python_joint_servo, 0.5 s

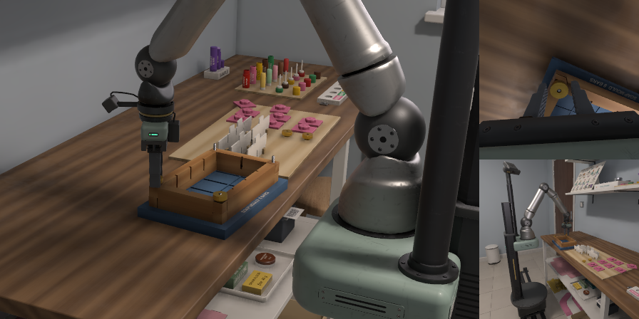R joints -1 26 -2 118 2 35 -26, 482 -6 83, 0 0 -100, 41 -91 0, 36. Torso joints 503. Base. Camera -169 1185 639, 35 -87 -36, -92 -38 4
arm.servo_j([-0.017, 0.458, -0.036, 2.065, 0.027, 0.616, -0.457])
arm.gripper.move(0.036)
torso.move(0.503)
base.move(0.000, 0.000, 0.000)

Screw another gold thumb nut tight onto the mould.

arm.servo_j([0.223, 0.469, 0.249, 2.064, -0.189, 0.628, -1.382])
